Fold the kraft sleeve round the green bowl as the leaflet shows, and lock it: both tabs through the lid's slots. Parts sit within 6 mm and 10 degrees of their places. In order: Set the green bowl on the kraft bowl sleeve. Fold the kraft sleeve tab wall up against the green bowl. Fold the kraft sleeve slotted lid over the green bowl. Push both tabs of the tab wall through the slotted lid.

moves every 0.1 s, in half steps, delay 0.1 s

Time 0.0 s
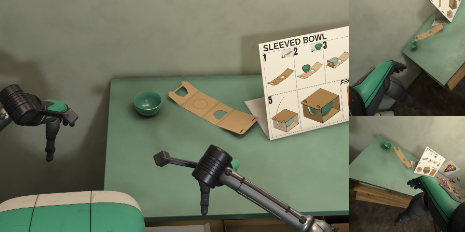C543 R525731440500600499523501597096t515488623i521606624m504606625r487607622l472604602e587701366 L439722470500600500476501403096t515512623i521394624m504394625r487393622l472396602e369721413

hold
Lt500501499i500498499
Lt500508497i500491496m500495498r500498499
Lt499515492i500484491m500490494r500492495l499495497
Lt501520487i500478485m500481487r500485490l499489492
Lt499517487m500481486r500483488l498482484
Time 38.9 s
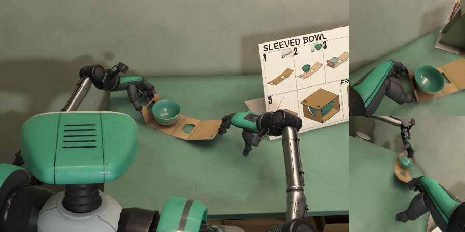C543 R547782528478597513431475568082t515498625i521594625m504595626r487597622l472596607e573762427 L485783570555578469456495411059t515490624i521416625m504416625r488415622l472413609e412765489

R469496516515500524500i501502500
R469504516513500522500m500501499
R469508516509498520500
R472510514508498513500m500501499
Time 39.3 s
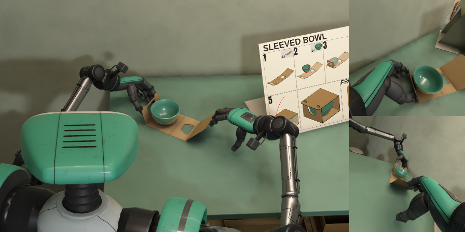C543 R540780532461589523438456565083t515498625i521596626m504595626r487597622l472596607e570767427 L485783570555578469456495410059t515490624i521416625m504416625r488415622l472413609e412765489

R474510514505500509500i499500500
R478498511503500507500i499499500
R478488509501500504500m500500501
R469472516
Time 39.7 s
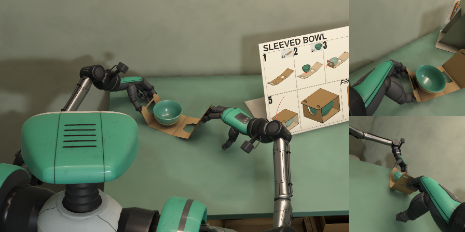C543 R534781535453584527442448562083t515498625i521596626m504596625r487597622l472596607e566771429 L485783570555578468456495410059t515490624i521416625m504416625r488415622l472413609e412765489

R458462524498500498500
R445460528497500493500
R441466532495500489500
R443478530495500489500i501501500
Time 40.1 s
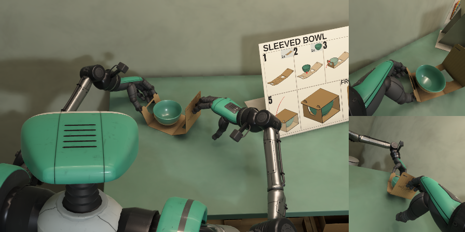C543 R526775540455585526441450563082t515498625i521595626m504596626r487597622l472596607e564769435 L485783570555578469456495410059t515490624i521416625m504416625r488415622l472413609e412765489

R452486525497500493500
R465492517i501501500
R478494511500500498500e496490512
R489498505
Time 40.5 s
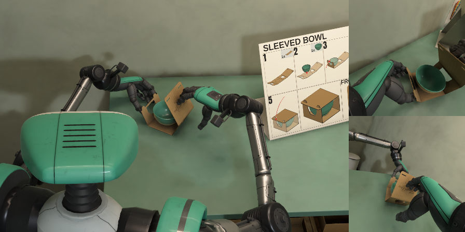C543 R516771546459588523438454564083t515498625i521596626m504596626r487597622l472596607e561766442 L485783570555578469456495410059t515490624i521416625m504416625r488415622l472413609e412765489

hold
hold
Ri499501500
R498498502i499500499
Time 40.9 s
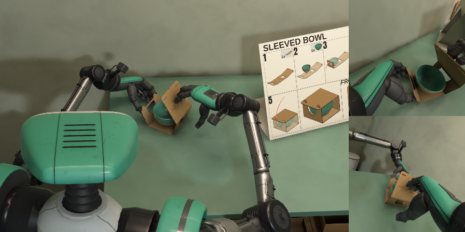C543 R514771546460589523438455564083t515498625i522596626m504596626r487597622l472596607e561765443 L485783570555578469456495410059t515490624i521416625m504416625r488415622l472413609e412765489

R487492508i499500499
R474488514500500502500
R467490517
R465496519501498504500
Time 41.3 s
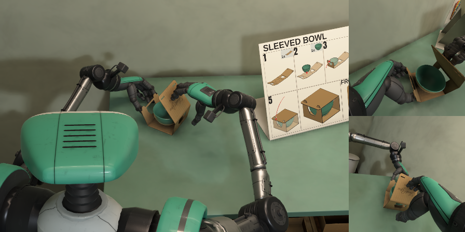C543 R510770549459588523438454564083t515498625i521596625m504596626r487597622l472596607e559764445 L485783570555578469456495410059t515490624i521416625m504416625r488415622l472413609e412765489

R467508517505498507500i500500501
R474522514507498509500
R482524510505500509500
R489520506503500507500
